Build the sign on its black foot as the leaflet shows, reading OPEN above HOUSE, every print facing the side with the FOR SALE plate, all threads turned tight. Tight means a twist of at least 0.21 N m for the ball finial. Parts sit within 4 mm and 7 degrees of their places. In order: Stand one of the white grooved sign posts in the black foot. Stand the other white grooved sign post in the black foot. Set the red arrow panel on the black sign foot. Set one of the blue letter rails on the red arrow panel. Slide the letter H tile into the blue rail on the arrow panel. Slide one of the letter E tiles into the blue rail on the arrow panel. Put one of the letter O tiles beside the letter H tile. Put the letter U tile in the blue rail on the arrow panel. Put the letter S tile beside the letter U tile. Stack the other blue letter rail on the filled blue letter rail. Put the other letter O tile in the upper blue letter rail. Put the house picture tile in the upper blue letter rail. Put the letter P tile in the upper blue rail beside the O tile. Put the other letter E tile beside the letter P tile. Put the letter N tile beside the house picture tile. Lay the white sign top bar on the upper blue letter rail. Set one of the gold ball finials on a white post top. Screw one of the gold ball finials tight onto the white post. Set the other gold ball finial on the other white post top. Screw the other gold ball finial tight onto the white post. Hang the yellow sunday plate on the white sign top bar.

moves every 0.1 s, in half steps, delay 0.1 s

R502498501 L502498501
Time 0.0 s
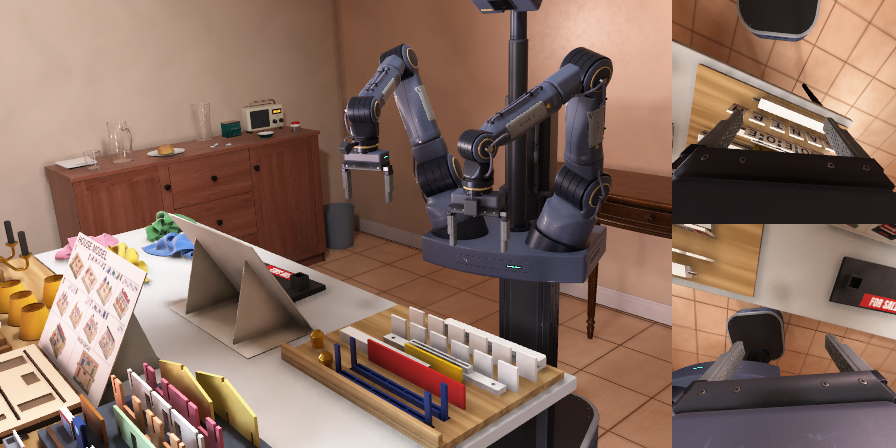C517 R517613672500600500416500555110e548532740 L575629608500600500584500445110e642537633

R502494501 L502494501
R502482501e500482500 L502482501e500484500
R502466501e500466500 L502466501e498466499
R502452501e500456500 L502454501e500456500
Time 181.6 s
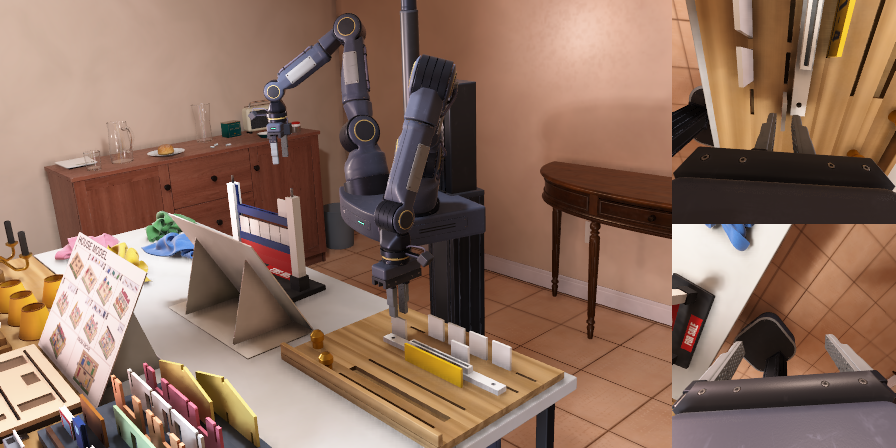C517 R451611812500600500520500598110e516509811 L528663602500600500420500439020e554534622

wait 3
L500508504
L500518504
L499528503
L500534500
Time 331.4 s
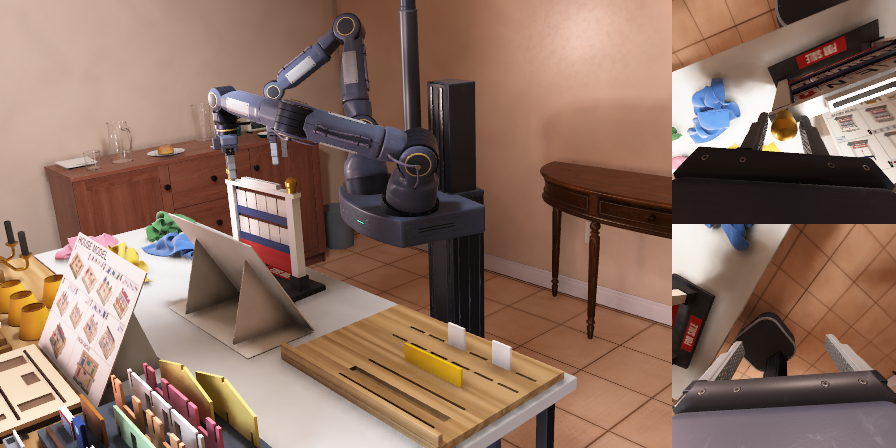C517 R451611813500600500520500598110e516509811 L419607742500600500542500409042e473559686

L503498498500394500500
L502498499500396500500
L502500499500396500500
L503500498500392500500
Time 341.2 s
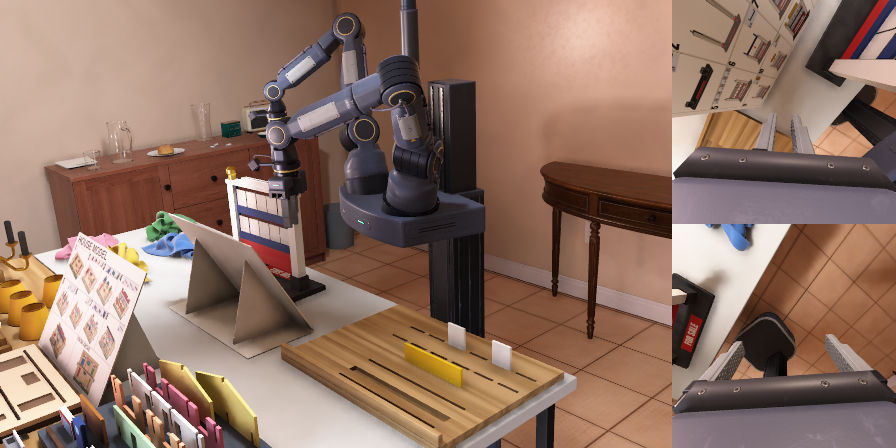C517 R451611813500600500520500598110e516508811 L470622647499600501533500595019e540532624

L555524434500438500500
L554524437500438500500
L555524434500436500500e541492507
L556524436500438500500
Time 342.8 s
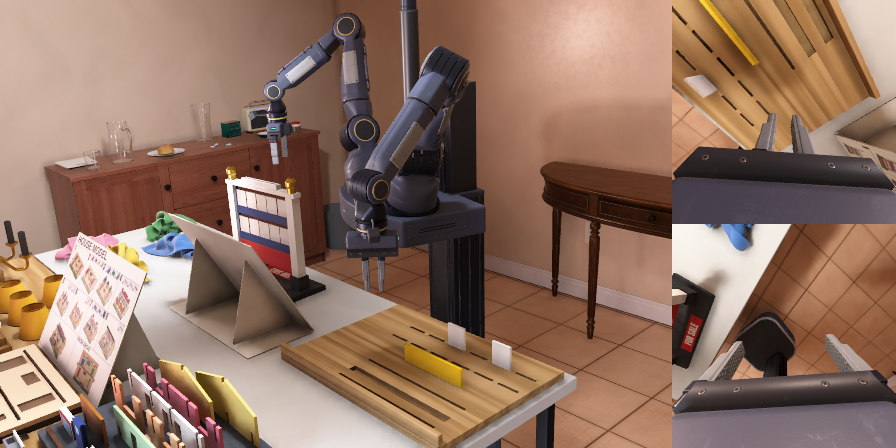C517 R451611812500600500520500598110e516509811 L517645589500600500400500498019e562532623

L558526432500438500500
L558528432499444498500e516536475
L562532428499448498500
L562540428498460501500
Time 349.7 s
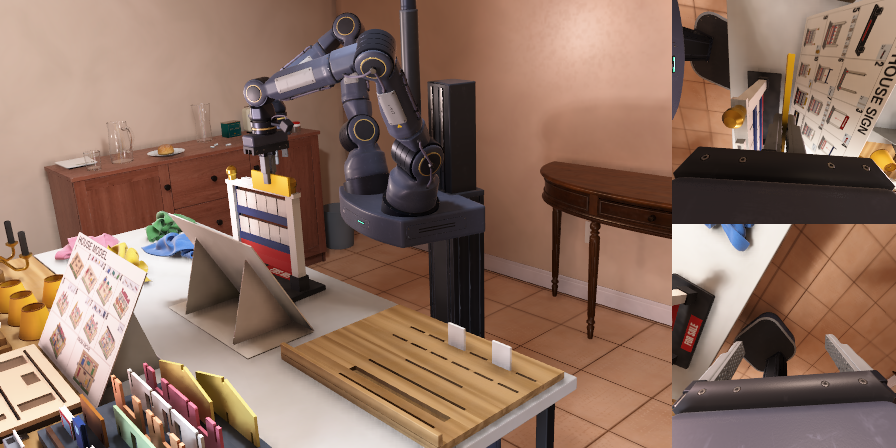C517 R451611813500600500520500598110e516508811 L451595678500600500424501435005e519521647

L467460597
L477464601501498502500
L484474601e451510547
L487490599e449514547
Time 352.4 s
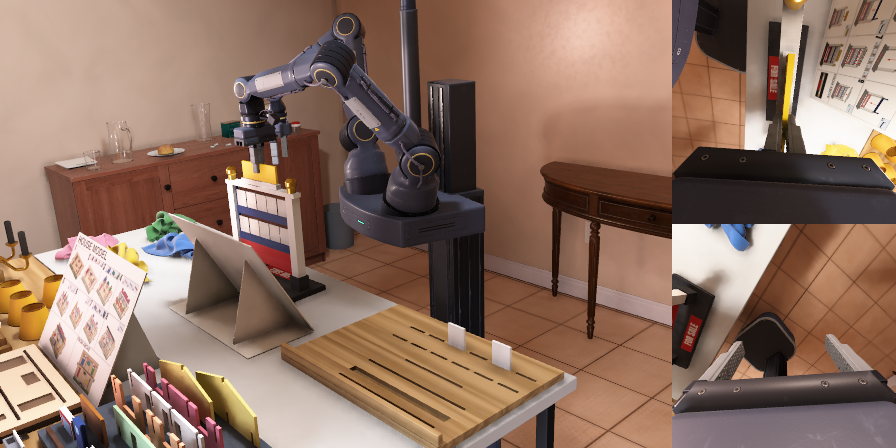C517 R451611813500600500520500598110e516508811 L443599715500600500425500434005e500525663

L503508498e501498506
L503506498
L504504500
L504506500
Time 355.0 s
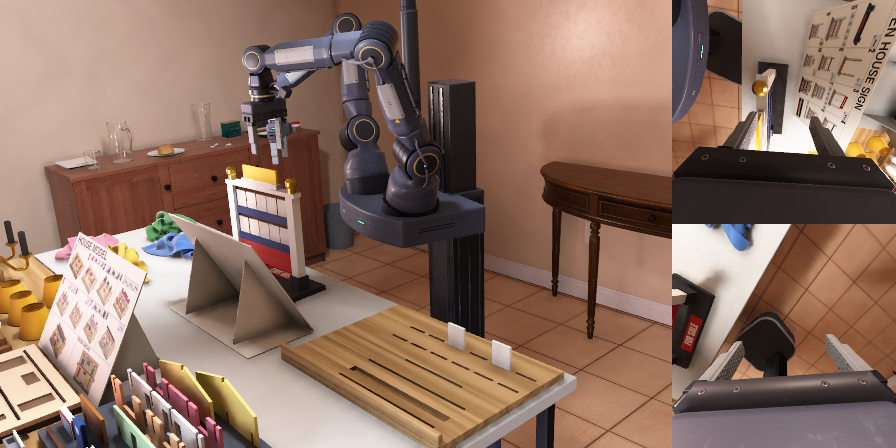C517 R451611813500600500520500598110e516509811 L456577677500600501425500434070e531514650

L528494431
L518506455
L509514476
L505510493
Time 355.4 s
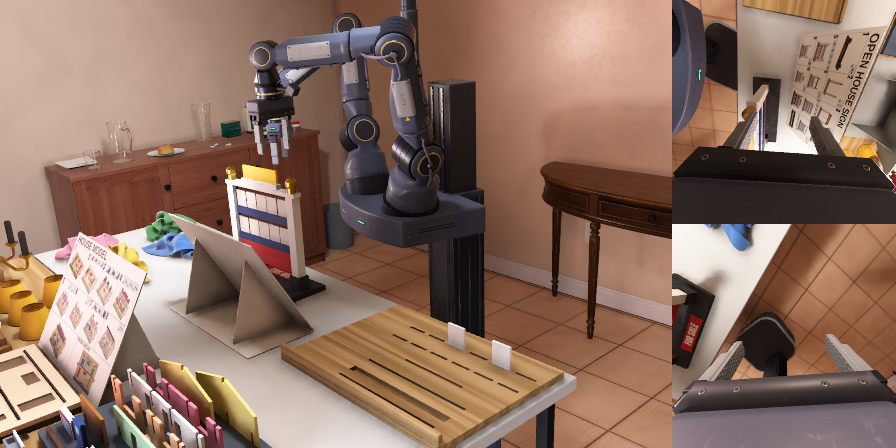C517 R451611813500600500520500598110e516509811 L460576664500600501425501434070e537514649

hold
hold
hold
L503500501
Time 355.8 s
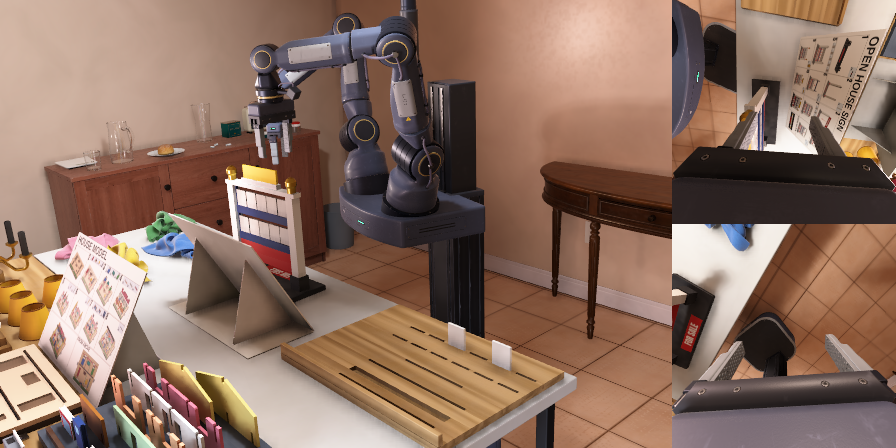C517 R451611813500600500520500598110e516509811 L460577664500600500425500434070e537514649

hold
hold
hold
hold
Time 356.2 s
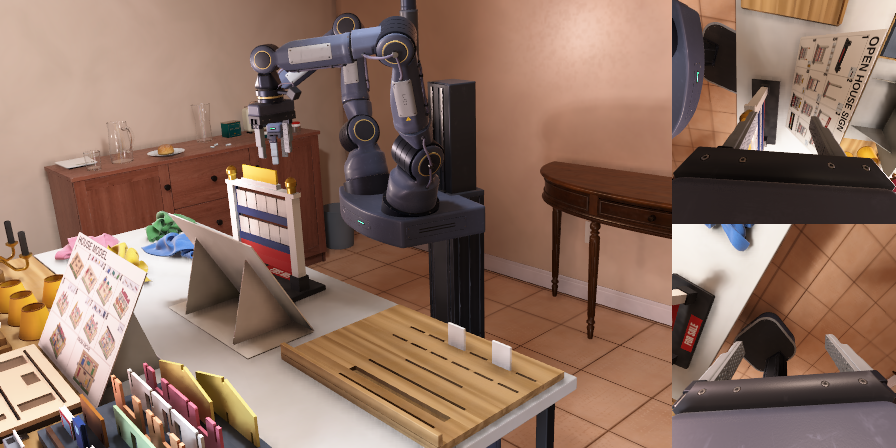C517 R451611813500600500520500598110e516509811 L460578664500600500425500434070e537514649

hold
hold
hold
hold
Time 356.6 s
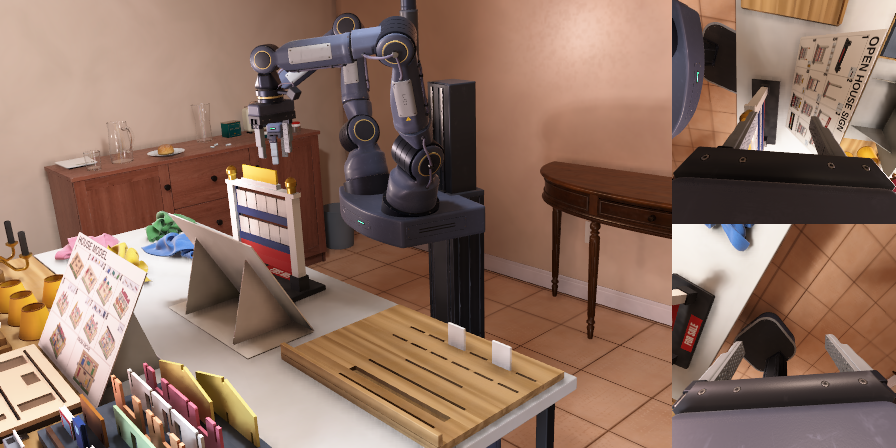C517 R451611813500600500520500598110e516509811 L460578664500600500425500434070e537514649

done
